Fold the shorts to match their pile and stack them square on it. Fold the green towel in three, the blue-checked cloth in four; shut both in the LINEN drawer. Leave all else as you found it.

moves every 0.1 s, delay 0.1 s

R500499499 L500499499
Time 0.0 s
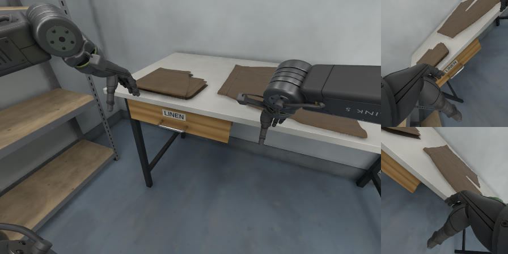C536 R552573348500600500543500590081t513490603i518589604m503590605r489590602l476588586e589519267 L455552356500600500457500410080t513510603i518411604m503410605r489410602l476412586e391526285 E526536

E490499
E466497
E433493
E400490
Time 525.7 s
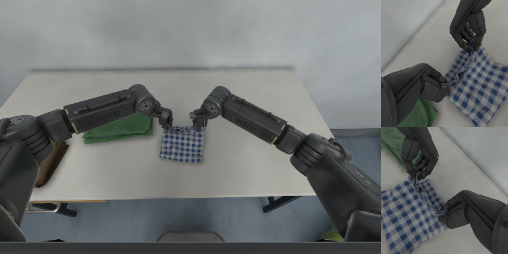C554 R506642353494595468465528590000t513536603i519546606m503543604r489539603l477541592e576592297 L476643354504595468460472413000t514463602i517451605m503452604r489457602l477455592e410578297 E500554

R502524520495499498500 L500524518496501502500
R502523517496499498500 L500522516497500502500
R502520514497500498500 L500519513498500502500
R501516509i498486494 L500515509498500502500
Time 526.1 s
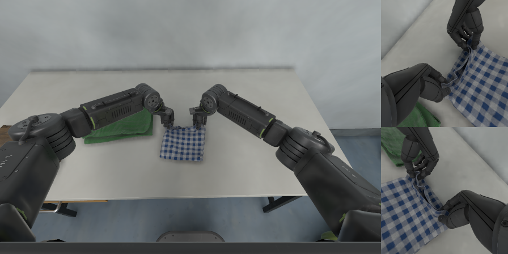C554 R507650360497592462465535587000t513536603i519546606m503543604r489539603l477541592e567591301 L476651360501592462460466415000t514463602i517451605m503452604r489457602l477455592e420581301 E500554

R501512506499500499500 L500511506
L500506503
R502504500
hold
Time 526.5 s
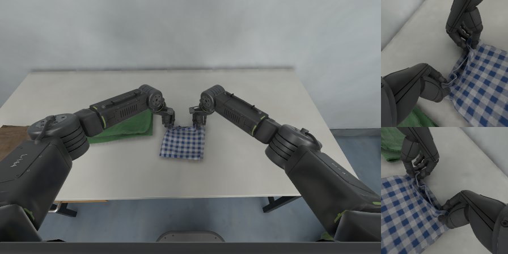C554 R507655363498591460465537586000t514536603i520546606m503543604r489539603l477541592e561591302 L476655363500592460460463416000t514463602i517451605m503452604r489457602l477455592e426582302 E500554

hold
hold
hold
R501500499t500512495i497490496m501498499r500502500l499502500 Lt500488495i500511496
Rt499503499i498497498m501502500r500506500l500505500
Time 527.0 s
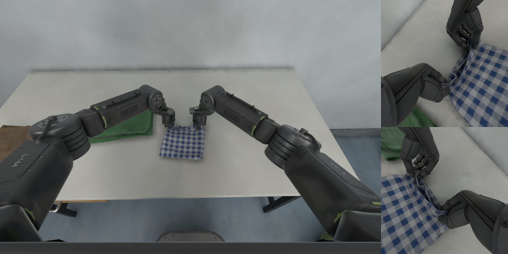C554 R507655363498592460465537586000t514536603i520546606m503543604r489539603l477541592e561591302 L476655363500592460460463416000t514463602i517451605m503452604r489457602l477455592e427582302 E500554

R501499500t499494501i498503499m500506501r500510500l500510500 L500499500t500493497i500508497m500503499r500498500l500498500
R501499500m500504500r500507500l500509500 L500499501t499502500i500502499m500499500r500494500l500495500
R500498501t499490501i498506499m500507500r500508500l500508500 L500498501t498510502i500497500m500496501r500492500l499492500
R500498502t499495501i499503500m500503500r500504500l500504500 L500497502t498510502i500498500m500497501l500494500
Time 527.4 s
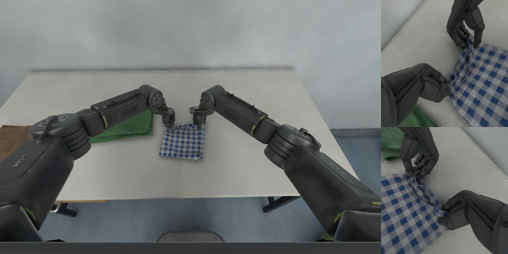C554 R507655364498592460465537586005t513531604i518548605m503548605r489548602l477550592e561591302 L476655364500592460460463416001t514465603i517451605m503451605r489453602l477452592e427582302 E500554

R500497503501500500500t500494500i500506500m500506500r500507500l500506500 L500497503t499512502i500494501m500494501r500493500l500492500
R501497503502500501500t500498500i501503500m500503500r500504500l500503500 L500497504502500499500t500505501i500497500m500498500r500497500l500497500
R502496505503500501500t500495500i500505500m500506500r500506500l500506500 L499497504t500506500i500494500m500494500r500494500l500494500
R503496507504501501500 L499497506503499499500
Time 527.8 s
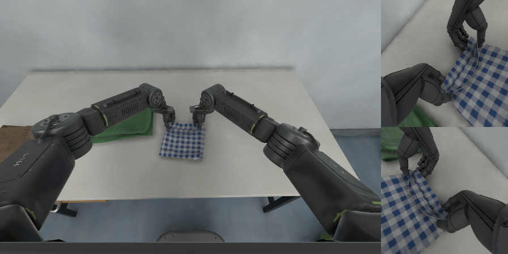C554 R507654365497592461465536587017t513525604i518554605m504554605r489555602l477556592e560590302 L475655365500592461460464415017t513476605i517446605m503446605r489446602l477444592e428582303 E500554

R504496512505501501500 L498497512505499498500
R505497516506501502500 L498496517507499498500
R505494516507501502500 L496494516507499497500
R506490512508501502500 L496490513507499497500
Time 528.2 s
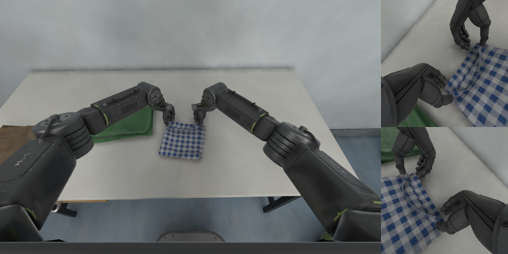C554 R508654370495594466465530589024t512521605i517557605m503558605r489558602l477560592e560590303 L475654370503594467460470413024t513479604i517442605m503442606r489442602l477440592e428582303 E500554

R506484507508501502500 L495484507507499497500
R506479503507501502500i500501500 L495479503507499497500e482491499
R506477499506502502500 L494477499507498497500
R506478497506502502500 L494478497506498498500
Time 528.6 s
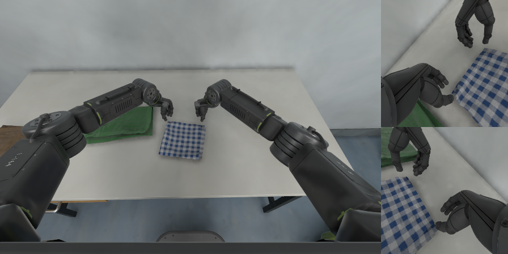C554 R510648373493597475466521592024t512521605i517558605m503558605r489558602l477560592e564589302 L473648374506597475461479411024t513479604i517442605m503442606r489442602l477440592e425581302 E500554

R505479493505502502500 L495479494505498498500
R505480491505502502500t500499500r500501500 L495479492505498498500t500501500r500499500l500499500
R505480488505503502500e522498494 L495480488505498498500
R505481486505503502500 L495481486505497498500
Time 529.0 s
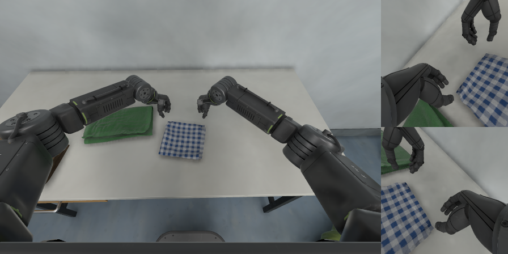C554 R512641372490598482468514594025t512521605i517558605m503558605r489559602l477560592e572589301 L471641372509598482463486408025t512479604i517442605m503442606r489441602l477440592e416577300 E500554

R504483485505502501500 L496483485504498498500
R503486485504501501500m500501500l500501500 L496485485503498498500i500499500m500499500
R502489487503501501500 L497489487502499498500
R502491490 L498492490502499499500
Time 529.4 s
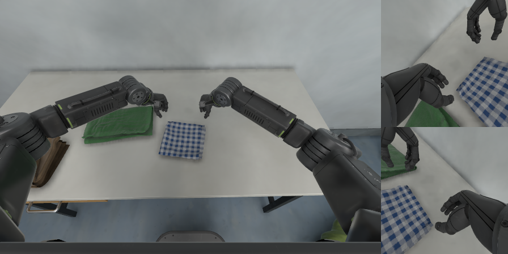C554 R513636368488598487470509595025t512520605i517558605m503558605r489559602l477560592e580589298 L470636368511598487465491407025t512480604i517442605m503442606r489441602l477440592e408576297 E500554

R501495493 L499495493
hold
R500499498500500500500
hold
